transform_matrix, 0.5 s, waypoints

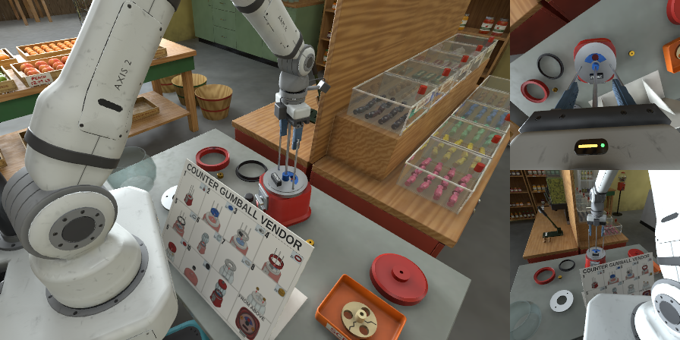R 570 209 298, 4 1 -100, -4 -100 -1, 65. Base. Camera 191 -361 722, 34 70 -63, 91 -42 2
matrix: 0.999 -0.038 0.037 0.570 -0.039 -0.999 0.014 0.209 0.036 -0.015 -0.999 0.298; gripper: 0.065
base: 0.000 0.000 0.000

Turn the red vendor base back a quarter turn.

matrix: 0.998 0.060 0.037 0.562 0.058 -0.997 0.043 0.202 0.039 -0.040 -0.998 0.299; gripper: 0.077
